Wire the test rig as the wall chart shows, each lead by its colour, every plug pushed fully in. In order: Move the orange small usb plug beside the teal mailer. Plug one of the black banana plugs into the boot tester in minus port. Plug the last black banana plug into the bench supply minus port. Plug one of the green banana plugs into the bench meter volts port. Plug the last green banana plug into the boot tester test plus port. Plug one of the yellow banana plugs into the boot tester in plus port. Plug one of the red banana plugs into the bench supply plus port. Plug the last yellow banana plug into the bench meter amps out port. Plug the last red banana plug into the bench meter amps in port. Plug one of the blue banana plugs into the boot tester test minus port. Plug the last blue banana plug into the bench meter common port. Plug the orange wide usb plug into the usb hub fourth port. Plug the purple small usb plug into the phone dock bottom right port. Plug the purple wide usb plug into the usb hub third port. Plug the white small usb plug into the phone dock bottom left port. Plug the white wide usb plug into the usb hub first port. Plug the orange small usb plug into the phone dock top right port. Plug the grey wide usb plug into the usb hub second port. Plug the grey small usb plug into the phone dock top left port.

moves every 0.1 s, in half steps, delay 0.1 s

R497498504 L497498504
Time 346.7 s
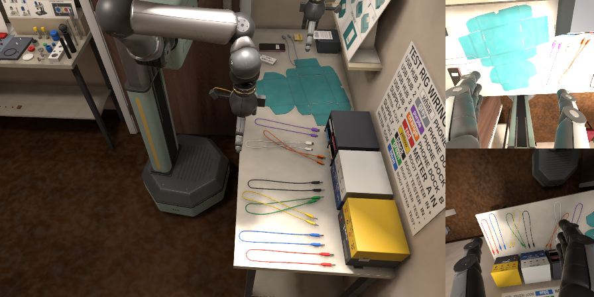C552 R507677411500600500519500598126t500425645i523574647m500574647r477574647e432596428 L576682534500600500479500402126t500576645i523426647m500426647r477426647e520605587

Ri500503499r500503499
Ri500511495r500511495
Ri500520489r500520489
Ri500519489r500519489
Ri500516489r500516489
Ri500511491r500511491
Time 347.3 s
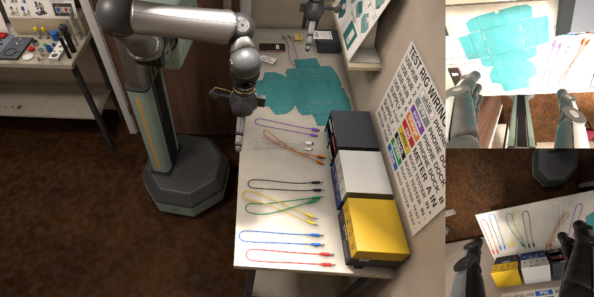C552 R507677411500600500520500598126t500424645i523595635m500574647r477595635e432596428 L576682534500600500480500402126t500576645i523426647m500426647r477426647e520605587

Ri500507494r500507494
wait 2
Rt500504500m500496500
R499500503t500507500m500493500
Rt500510500m500491500
R496500502t500510500m500490500
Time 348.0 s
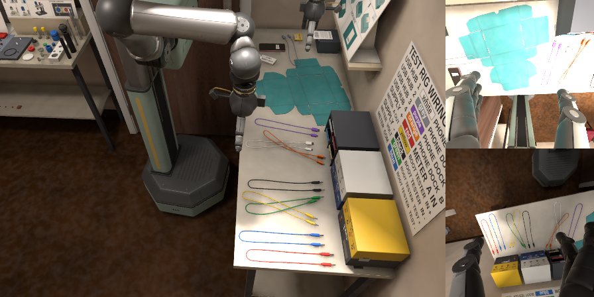C552 R507677411500600500519500598120t500430645i523602629m500568647r477602629e433596427 L576682534500600500480500402126t500576645i523426647m500426647r477426647e520605587

Rt500509500m500490500
R497498504t500508499m500490499
Rt500506499m500489499
Rt500506500m500489500
Rt500507500m500489498
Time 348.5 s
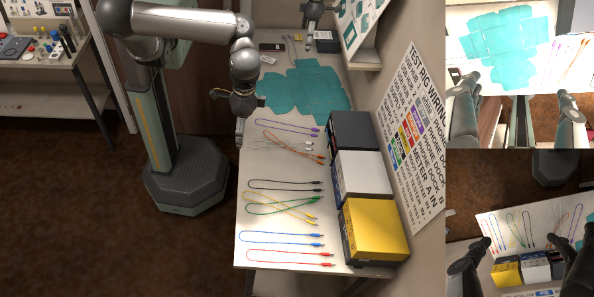C552 R507677411500600500519500598092t500442645i523602629m500551646r477602629e432596427 L576682534500600500480500402126t500576645i523426647m500426647r477426647e520605587

R496496505t500508500m500489494
Rt500509500m500489489
Rt500509499m500490487
Rt500509495m500490490
Rt500509492m500490495
